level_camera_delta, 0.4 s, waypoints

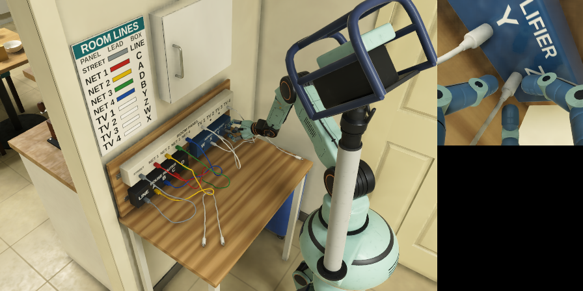R 56 1124 1442, -70 50 51, 32 -43 85, 27, tips 0 -22 147, 18 11 146, -19 11 146. Base. Camera 1200, 0 64 76, 100 1 0

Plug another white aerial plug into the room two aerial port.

R540441403500500500499t500500500i501500500m500500500
